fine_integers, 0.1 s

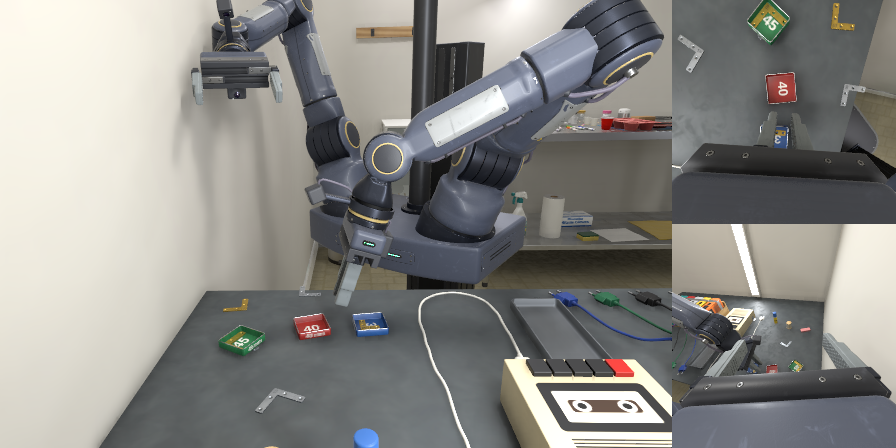R 470 -34 354, 53 75 -39, 82 -57 1, 110. L 445 145 56, 23 -22 -95, -70 -72 0, 20. Camera 928 558 379, -72 -62 -31, -65 76 -3
47030,-3410,35434,-20119,-10540,-13367,11000,44458,14493,5640,27690,-11260,4511,1984

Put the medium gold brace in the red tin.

47055,-3405,35451,-20102,-10542,-13377,11000,46908,9173,6155,27698,-11122,4681,1984
